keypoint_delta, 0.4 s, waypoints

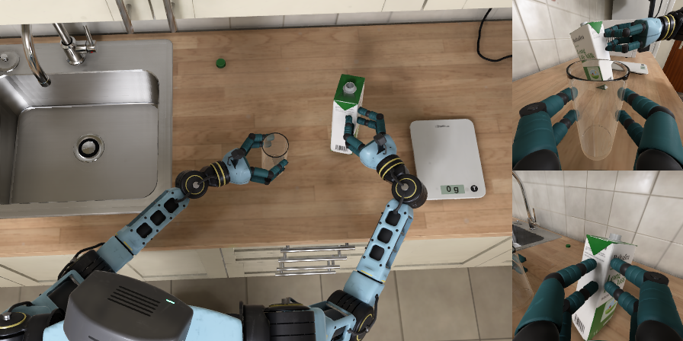R 236 1244 567, -47 21 86, 85 -14 51, 18, tips 19 -9 130, 19 25 130, -19 18 129, -19 -7 129. L 49 1313 512, 89 19 42, 43 -1 -90, 57, tips 19 36 131, 19 -37 131, -19 -37 131, -19 36 131. Camera 1407, 0 94 34, 100 0 0

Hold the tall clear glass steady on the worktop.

R504500502501499500493501497i500498500m500500500r500502499 L500500500494500513506500487t500495499i500505500m500507499r500494500
